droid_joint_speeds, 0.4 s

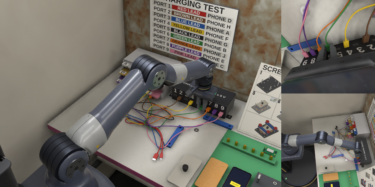R joints 13 74 34 1 67 -13, 720 -148 40, 10 0 -99, 0 100 0, 15. Torso joints 505. Base. Camera -325 -537 980, 65 44 -62, 55 -83 -2

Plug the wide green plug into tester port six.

[-0.01, 0.08, -0.16, 0.00, 0.09, 0.01, 0.93, 0.000, -0.001, 0.000, 0.000]
